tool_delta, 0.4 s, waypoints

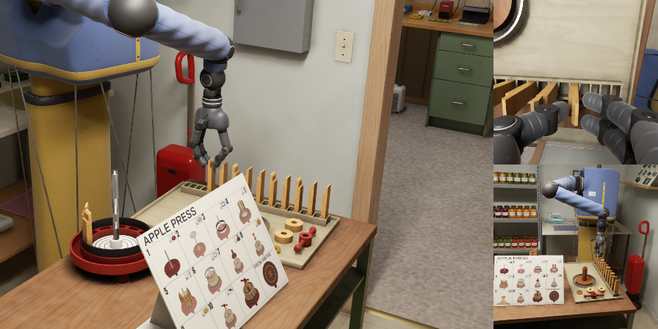R -74 818 2049, 1 100 0, -90 1 43, 14, tips 0 -19 177, 15 18 178, -15 18 178. Camera 948, 2 37 93, 100 -5 0

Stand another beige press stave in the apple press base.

R500500500500501499486t500509500i500493500m500492500
